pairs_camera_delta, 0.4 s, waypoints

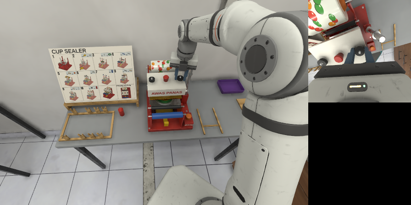R 125 -120 674, 0 59 81, 98 15 -11, 29. Base. Head 36 53. Camera 736, 0 -60 -80

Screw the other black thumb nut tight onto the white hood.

position x=-1 y=+0 z=+0 rotation rx=+0.0 ry=+25.5 rz=+35.6 grip=-11 | base forward=+0 left=+0 turn_left=+0.0
